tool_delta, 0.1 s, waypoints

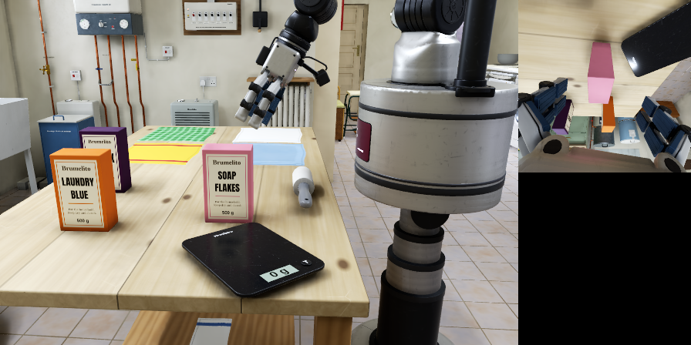R -14 154 857, -47 88 -4, -16 -12 -98, 120. Camera 367, 0 29 96, 100 0 0

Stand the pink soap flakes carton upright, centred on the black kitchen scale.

R500495514505491486500
